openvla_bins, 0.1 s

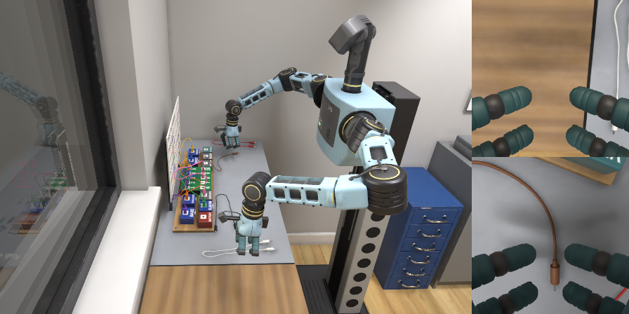R -33 -42 1759, -10 89 45, -39 -45 80, 20, tips 19 -18 109, 19 18 109, -19 18 109, -19 -18 109. L 23 271 1002, -16 87 47, -6 -48 87, 27, tips 19 22 109, 19 -21 109, -19 -22 109, -19 21 109. Base. Camera 854, 4 -88 -48

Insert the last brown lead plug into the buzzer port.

128 128 129 128 128 128 46 128 128 128 128 128 128 128 128 128 128 128 128 128 128 128 128 128 128 61 128 128 128 128 128 128 128 128 128 128 128 128 128 128 128
